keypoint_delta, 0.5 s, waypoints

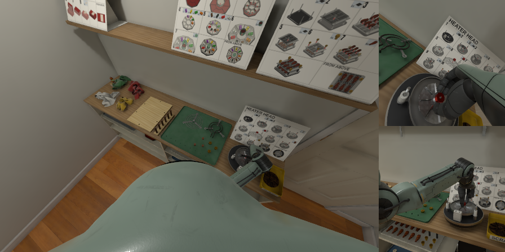R 402 837 314, 0 100 0, 52 0 85, 32, tips 19 30 149, 31 82 150, 8 82 150, -13 48 80. Base. Camera 1807, 0 83 56, 100 0 0

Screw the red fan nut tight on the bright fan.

R500501500533500497465501503t500500500i500501500m500500500r500500500 B500500500
